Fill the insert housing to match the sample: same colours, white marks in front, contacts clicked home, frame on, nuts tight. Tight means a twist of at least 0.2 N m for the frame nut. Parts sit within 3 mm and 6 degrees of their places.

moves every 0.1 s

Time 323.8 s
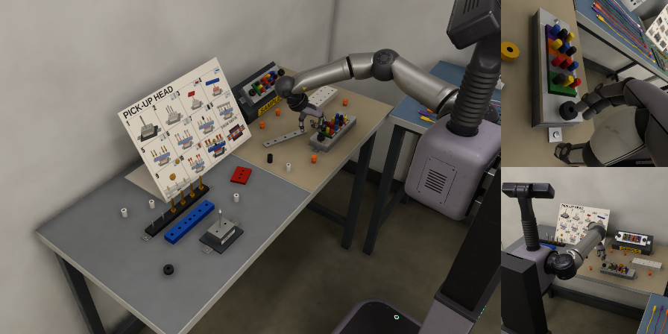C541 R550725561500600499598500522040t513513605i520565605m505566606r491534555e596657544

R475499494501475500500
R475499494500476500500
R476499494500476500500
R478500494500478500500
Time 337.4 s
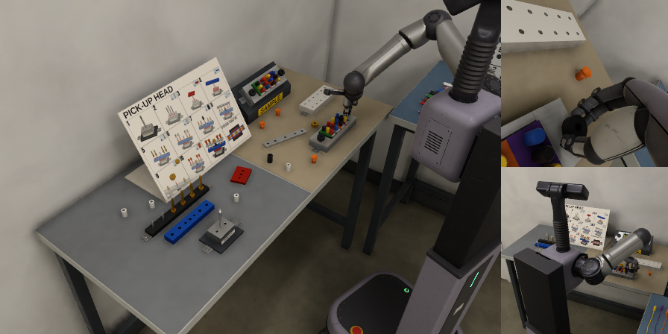C541 R589733600500600500530500596018t513523604i520554605m504553606r491536547e643646587

R501499501500531500500
R501499501500547500500
R501499500500559500500
R501499500500564500500
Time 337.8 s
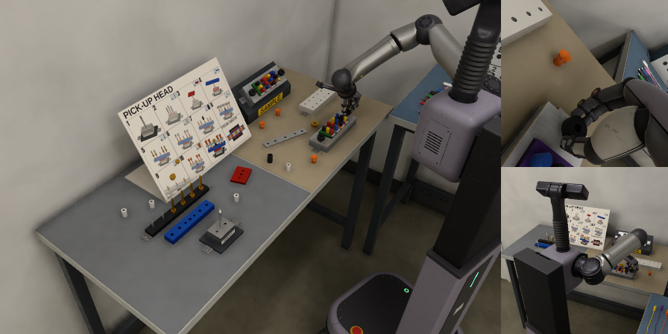C541 R589733601500600500572500569018t512522605i519553605m504553605r491536547e637649586

R501499499500566500500
R501499499500567500500
R501499499500567500500
R501499499500567500500
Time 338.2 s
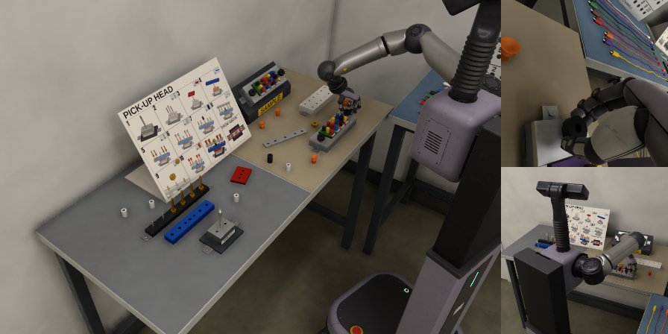C541 R589733601499600500600501503018t511522605i519553605m504553606r491536547e631656585

R501499499500567499500
R500499499500567499500
R500499499500568500500
R500499499500568500500
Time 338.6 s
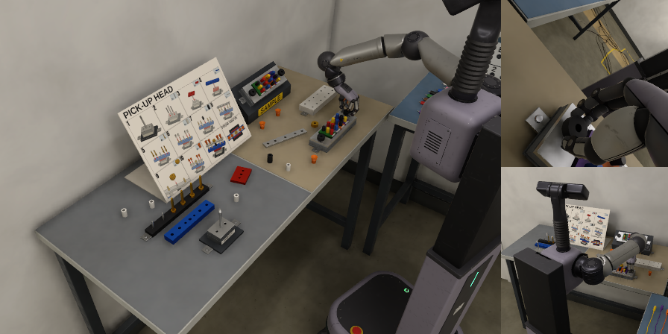C541 R589733600500600501576501435018t511523605i520553605m504553606r491536547e631662586

R500499499500568500500
R500499499499567500500t504517495i499492497m500493497
R500499499500567500500t501506499i500497499m500498499
R500499499500565500500t500499500i500501500m500501500
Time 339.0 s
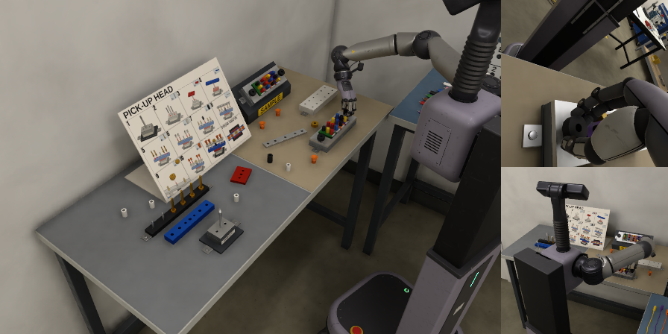C541 R589733600500600501513501401019t511522605i520554605m504554606r491536547e641663590

R500499499499553500500t500498500i500502500m500502500
R500499499499534500500t501497500i499503500m500503500
R499499499499498500500t501496500i500504500m500504500
R499499499500465501500t501495500i500506500m500507499r500499504
